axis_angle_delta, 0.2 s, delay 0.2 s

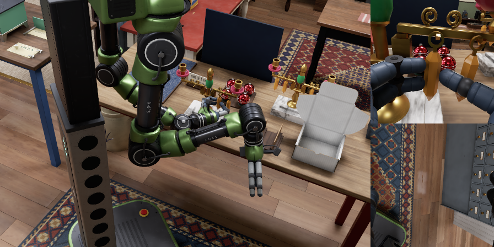R 343 -413 209, -17 -61 -77, -51 -62 60, 126, tips 0 -75 146, 12 74 147, -12 74 147. L 494 105 134, 78 62 -1, 62 -78 -1, 13, tips 0 16 130, 12 -15 130, -12 -15 131. Base. Camera -271 -1073 1221, 35 67 -66, 91 -42 5

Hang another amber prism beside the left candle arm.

right position: 0.0 0.0 0.0; thumb: 0.0 0.0 0.0; index: 0.0 0.0 0.0; middle: 0.0 0.0 0.0
left position: -3.2 -3.5 3.4; rotation: -0.92 -0.30 0.24 12.6; gripper: 2.7; thumb: 0.0 0.7 0.0; index: 0.0 -0.7 0.0; middle: 0.0 -0.8 0.0
